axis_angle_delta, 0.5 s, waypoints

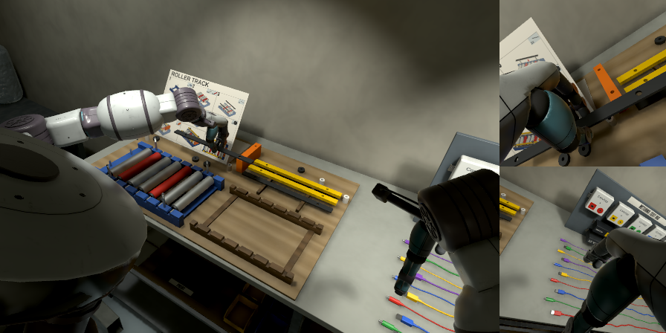R 636 -256 319, 0 0 -100, 100 0 0, 119, tips 21 -14 152, 30 130 154, 6 130 155. L 784 509 133, 7 1 -100, -97 -25 -7, 17, tips 21 -40 153, 30 -77 154, 6 -78 154. Base. Camera 128 -288 795, 59 55 -59, 72 -70 6

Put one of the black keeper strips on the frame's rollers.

right position: 0.0 0.0 0.1; rotation: -0.70 -0.70 -0.18 0.1; thumb: 0.0 0.0 0.0
left position: -9.0 6.3 1.2; rotation: -0.15 0.36 0.92 0.6; gripper: 0.2; thumb: 0.2 -1.6 -0.5; index: -0.1 1.0 -0.3; middle: 0.0 0.3 -0.1
base: 0.0 0.0 0.0
